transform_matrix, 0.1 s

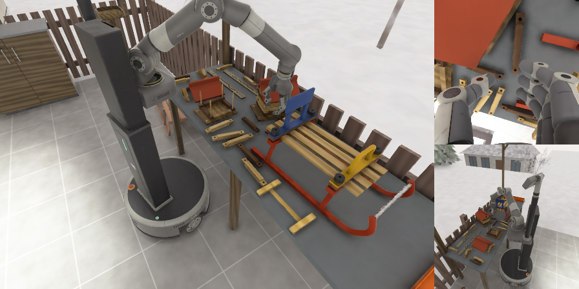R 497 -444 160, -1 12 -99, 2 -99 -12, 42, tips 0 -34 176, 30 31 178, 0 31 178, -30 31 178. Base. Camera -408 -986 867, 49 53 -69, 72 -69 -2
matrix: 1.000 0.016 -0.006 0.497 0.016 -0.992 0.124 -0.444 -0.004 -0.124 -0.992 0.160; gripper: 0.042; thumb: 0.000 -0.034 0.176; index: 0.030 0.031 0.178; middle: 0.000 0.031 0.178; ring: -0.030 0.031 0.178
base: 0.000 0.000 0.000

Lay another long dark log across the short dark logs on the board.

matrix: 1.000 0.026 0.001 0.500 0.025 -0.993 0.118 -0.457 0.004 -0.118 -0.993 0.135; middle: 0.000 0.032 0.178; ring: -0.030 0.032 0.178
